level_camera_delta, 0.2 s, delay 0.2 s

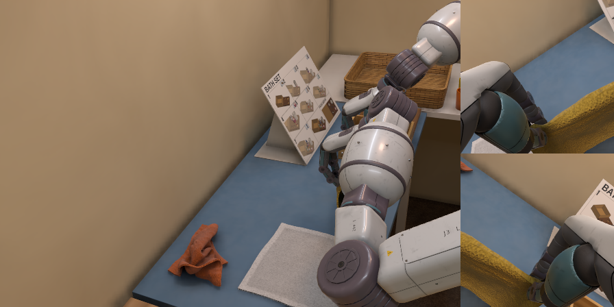R 319 738 1288, 0 100 0, -92 0 40, 0, tips 20 43 154, 26 64 155, 6 63 154. L 231 738 1098, -1 100 -1, 92 1 -40, 0, tips 20 -45 154, 29 -65 155, 5 -62 153. Camera 1693, -4 50 86, 100 8 0

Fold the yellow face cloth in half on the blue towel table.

R500500501500500500499t504529490i502480492m501494497 L500501500500500500500t504474491i500519492m501505497
